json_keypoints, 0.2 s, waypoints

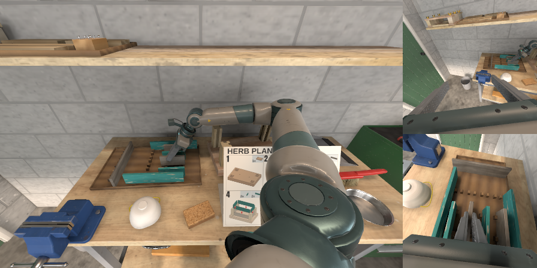R 596 -377 961, 38 37 -85, 70 -71 0, 11. L 332 328 1397, 76 -34 -55, -42 -91 -2, 128. Base. Head -49 35. Camera 112 -66 1491, 54 -61 -57, -75 -66 0
{"right": {"points": [550.9, -421.6, 1062.3, 585.7, -366.1, 960.5, 607.3, -388.0, 960.6]}, "left": {"points": [240.6, 369.0, 1462.9, 300.8, 260.9, 1395.3, 363.1, 395.1, 1398.2]}, "base": [0.0, 0.0, 0.000], "head": [-0.849, 0.611]}

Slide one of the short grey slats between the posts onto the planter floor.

{"right": {"points": [538.9, -421.4, 1104.7, 580.2, -372.0, 1003.0, 593.5, -387.1, 1003.0]}, "left": {"points": [240.4, 369.2, 1462.9, 300.5, 261.0, 1395.4, 362.9, 395.2, 1398.2]}, "base": [0.0, -0.1, 0.000], "head": [-0.847, 0.611]}
